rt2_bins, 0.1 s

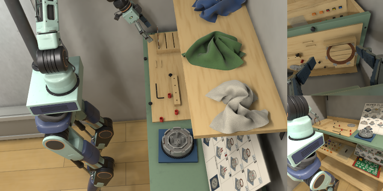R 441 330 974, 53 -11 -84, 2 99 -11, 126. Base. Camera 412 -1011 2109, -2 63 -77, 99 -8 -9

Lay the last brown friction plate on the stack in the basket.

0 130 130 125 134 125 127 22 128 128 128
